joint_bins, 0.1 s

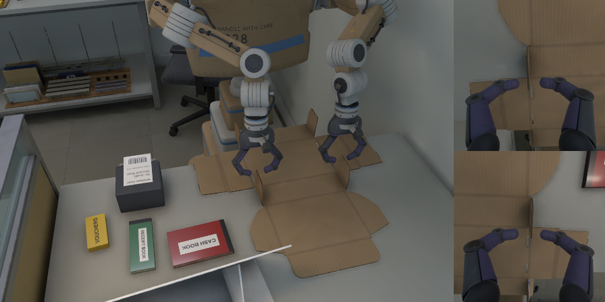R joints 110 -2 -122 63 -63 18 -111, 532 -108 67, 21 0 -98, 0 -100 0, 33, tips 0 -25 130, 0 25 131. L joints 109 3 -119 66 -64 14 -115, 535 135 61, 21 0 -98, -1 -100 0, 31, tips 0 24 130, 0 -24 131. Torso joints 380. Base. Camera 1243 -341 832, -72 15 -67, 22 97 -2

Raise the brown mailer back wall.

130 129 135 147 127 113 144 67 128 128 128 128 128 128 128 128 128 128 128 128 128 47 128 127 128 128 129 128 128 128 128 128
